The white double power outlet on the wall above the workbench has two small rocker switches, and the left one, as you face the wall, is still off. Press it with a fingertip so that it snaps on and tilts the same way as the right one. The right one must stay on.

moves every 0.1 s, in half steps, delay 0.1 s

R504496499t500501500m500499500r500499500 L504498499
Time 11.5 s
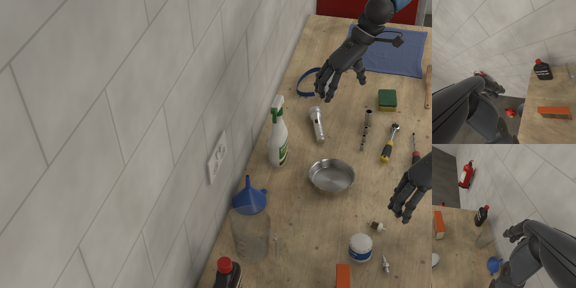C543 R568766580500600500410500457096t517487622i529606624m506607625r482607621e652707637 L592763478500600501590499543096t517513622i529394623m506393625r482393621e648723418

Rt502512502m500486501r501491501
Rt503521503m500484501r501485503
Rt504534503m500487502r501485502
Rt504534499m500485499r501485501
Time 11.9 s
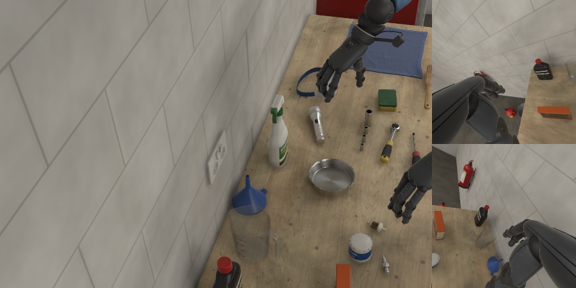C543 R568766580500600500410500457080t519503625i529606624m506593626r483595623e652707637 L592763478500600501590499543096t517513622i529394623m506393625r482393621e648723418

Rt505534495m500485498r501485500
Rt505532492m500485498r501485499
Rt504524492m500486496r501485498
Rm500486496r501485497
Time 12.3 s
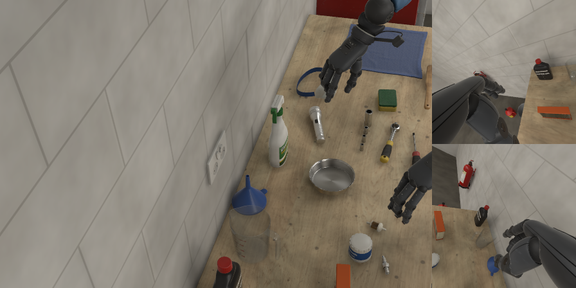C543 R568766580500600500410500457028t525546620i529606624m506575624r485576623e652707637 L592763478500600501590499543096t517513622i529394623m506393625r482393621e648724418

Rm500486495r501486496
Rm500487494r501486495
Rt500501500m500488493r501487494
Rm500488492r501487494
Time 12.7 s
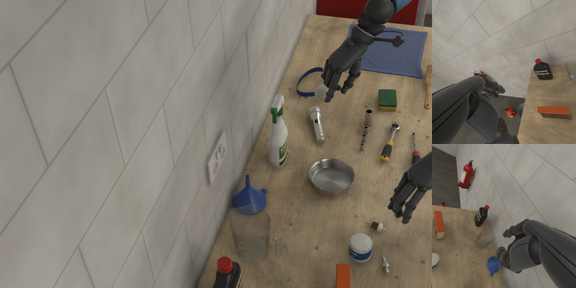C543 R568766580500600500410500457009t526555616i529606624m506557617r486557617e652707637 L592763478500600501590499543096t517513622i529394623m506393625r482393621e648724418

Rm500489492r501488493
Rm500490491r501489492
Rm500491491r501489491
R506496498m500491490r501490491
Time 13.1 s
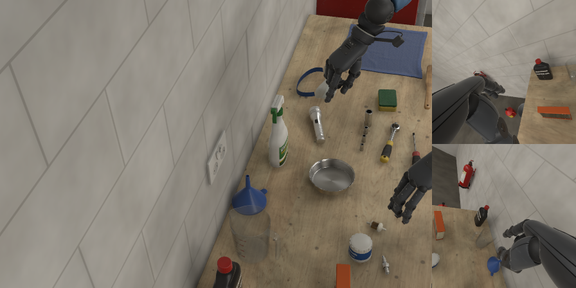C543 R568766580500600500410500457002t526556616i529606624m506543606r488541608e652707637 L592763478500600501590499543096t517513622i529394623m506393625r482393621e648724418

R507494496m500492490r501491490
Rm500493490r501492490
R504496499m500494489r500492489
Rm500495489r500493489
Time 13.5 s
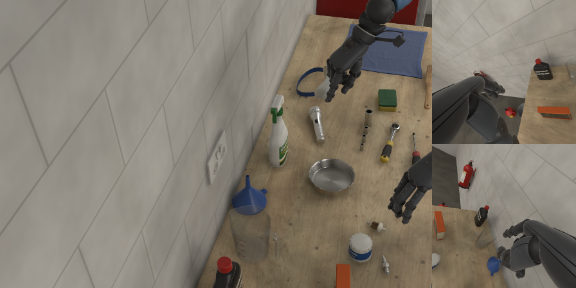C543 R569766580500600500410500457000t526556616i529606624m506532593r489529595e653707637 L592763478500600501590499543096t517513622i529394623m506393625r482393621e648724418

R503498500m500497491r500495491
R492508497500504506500t500502498m500499493r500498493
R478522493499510511500t500501499m500501495r500500495
R468534491500516516500t500501499m500502496r500501496
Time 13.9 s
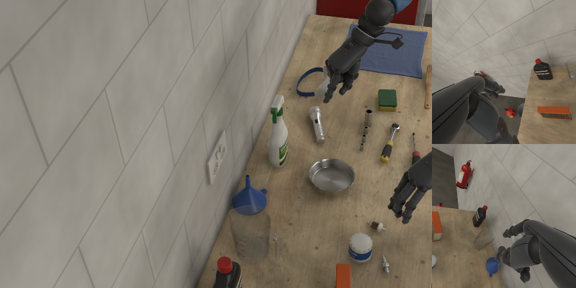C543 R567767580497600500409497459000t526557615i529606623m506529581r489523583e652706637 L592763478500600501590499543096t517513622i529394623m506393625r482393621e648724418

R460540487500518518500t500501499m500502496r500501496e458476476
R456544486499516520500m500502496r500501496e447496485
R456548486497518521500t500501499m500502496r500501496
R451550487499520523500t500501499m500502496r500501496
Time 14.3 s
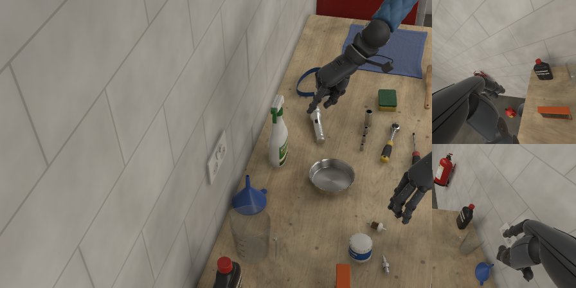C543 R557777578484599501406485471000t527558614i529606623m506532575r489525578e643703633 L592763478500600501590499543096t517513622i529394623m506393625r482393621e648723418

R443554486498522525500m500502496r500501496
R437558483498524528500m500502496r500502496
R436560482499526530500m500503497r500502496
R436560482499526530500m500503497r500502496
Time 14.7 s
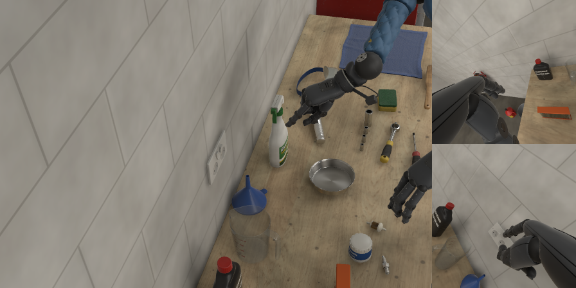C543 R543790574467594503406467487000t527559613i529606623m506534570r488527572e628728638 L592763479500600500590499543096t517513622i529394623m506393625r482393621e648723418

R436562482499526530500m500503497r500502496
R436564484499526530500m500503497r500502497
R436564484499526530500m500503497r500502497
R436564482501526528500r500503497
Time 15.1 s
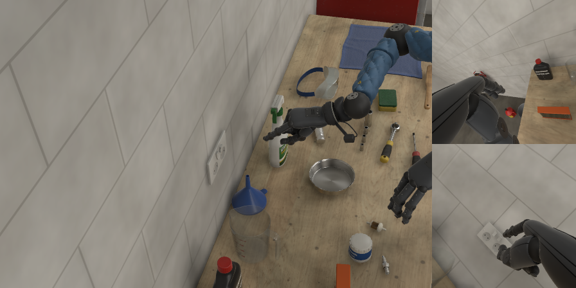C543 R527804571448585510415448506000t527559613i529606623m506539566r488529567e618767632 L592763478500600501590499543096t517513622i529394623m506393625r482393621e648723418

R439562482500526527500r500503497
R443556481500522524500r500503497
R457546484502518520500r500503497
R470532490500512516500r500503497e485536447
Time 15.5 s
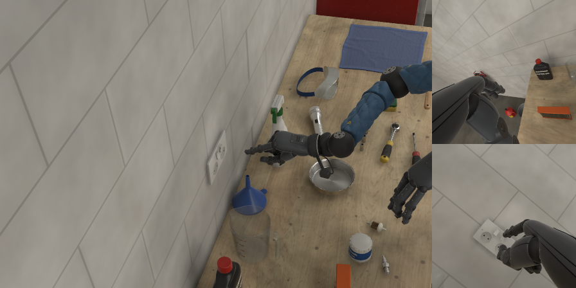C543 R513817567436575520428433520000t527559613i529606623m506540565r487533563e614792615 L592763478500600501590499543096t517513622i529394623m506393625r482393621e648723418

R483516493501506510500r500503497
R496504498r500503498
R503498500500502500500
hold
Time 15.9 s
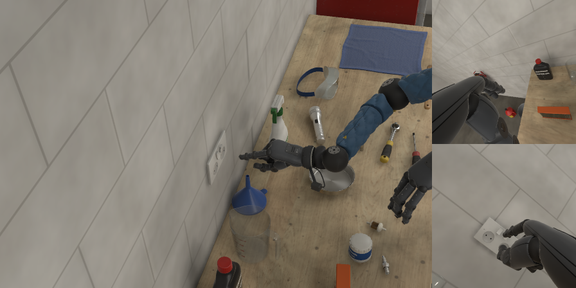C543 R509821567433571523433429523000t527559613i529606623m506540565r487537560e612797608 L592763478500600501590499543096t517513622i529394623m506393625r482393621e648723418

hold
R490500501
R474504504
R461508507
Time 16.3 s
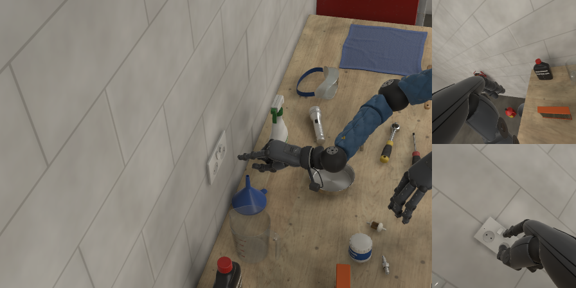C543 R507822567433571523433429523000t527559613i529606623m506540565r487538560e612797607 L592763478500600501590499543096t517513622i529394623m506393625r482393621e648723418

R455508510
R461504510
R471498509
R480496507
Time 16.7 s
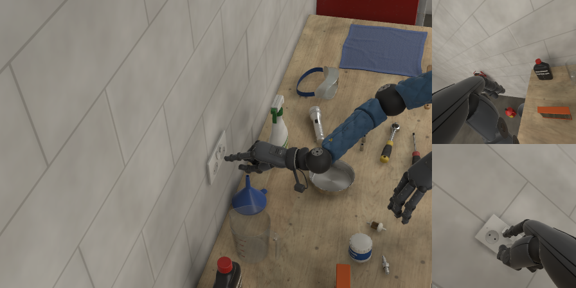C543 R498824569434571523433430523000t527559613i529606623m506540565r487538560e608797602 L592763478500600501590499543096t517513622i529394623m506393625r482393621e648723418

R486496505
R488496505
R490496504
R491496505
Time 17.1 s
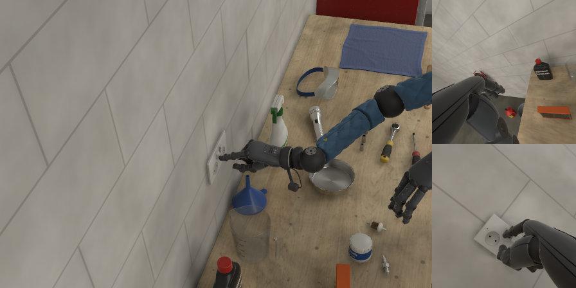C543 R494824570433571523433429523000t527559613i529604624m506540565r487538560e607797600 L592763478500600501590499543096t517513622i529394623m506393625r482393621e648723418

hold
hold
hold
R498502504t499496502i500502500m500499503r500499502
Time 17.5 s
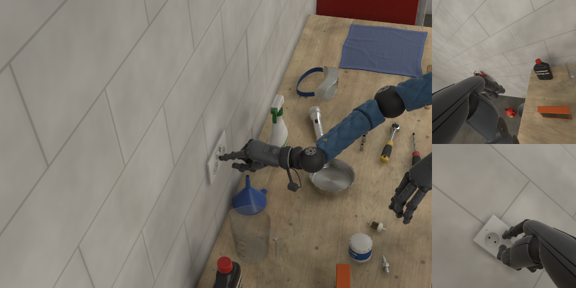C543 R494823570432570523434428523000t527559613i529601625m506540565r487538560e606797599 L592763478500600501590499543096t517513622i529394623m506393625r482393621e648724418

R514500498t491455510i498478498m500509539r500505538
R536498490t491450510i498481498m500546558r497550561
R565494477t493457507i500497499m500556548e521504527
R587488472t497468501i501512501m500547519r496548520
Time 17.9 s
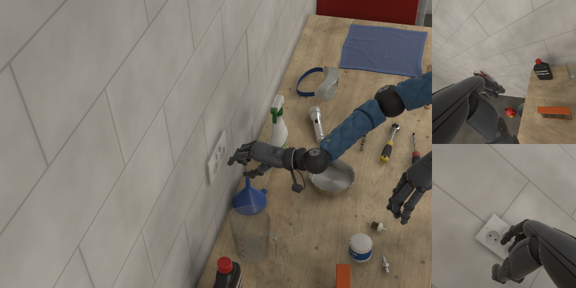C543 R498824569433571523433429523040t519518624i527583624m506564617r486561615e608797601 L591763478501600501590499543096t517513622i529394623m506393625r482393621e648724418

R597486465t499476498i502520500m500525502r497529502
R597484465t500483497i501515499m500517500
R583486470r499511499
R562488477r499506499
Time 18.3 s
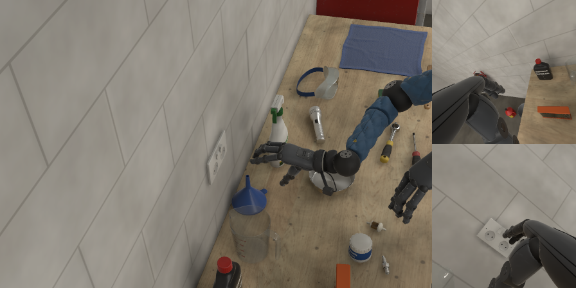C543 R519821562433571523433429523096t517489623i529605624m506604625r482602622e615799608 L592763478500600501590499543096t517513622i529394623m506393625r482393621e648723418

R536492487
R514496495
hold
hold
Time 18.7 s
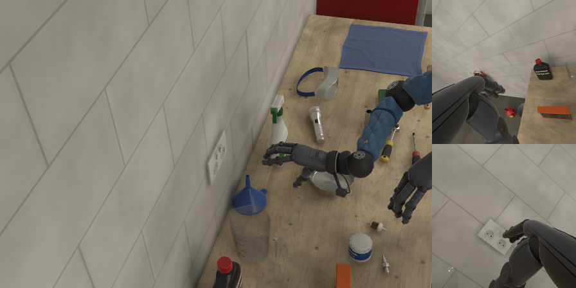C543 R525820560433571523433429523096t517487622i529604624m506607625r482607621e617800609 L592763478500600501590499543096t517513622i529394623m506393625r482393621e648723418

hold
hold
hold
hold
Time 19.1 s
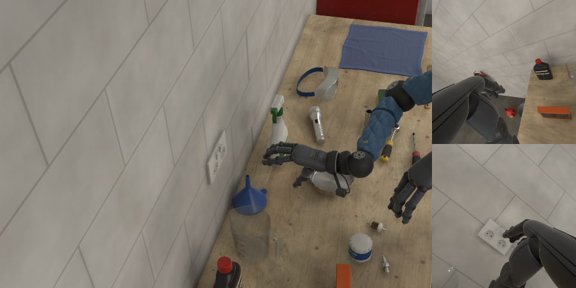C543 R525820560433571523433429523096t517487622i529604624m506607625r482607621e617800609 L592763478500600501590499543096t517513622i529394623m506393625r482393621e648723418

hold
hold
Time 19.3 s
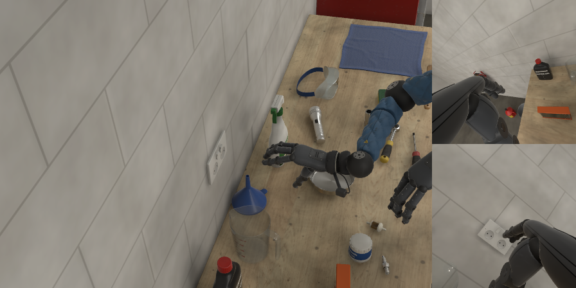C543 R525820560433571523433429523096t517487622i529604624m506607625r482607621e617800609 L592763478500600501590499543096t517513622i529394623m506393625r482393621e648723418

hold
hold
hold
hold
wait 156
done
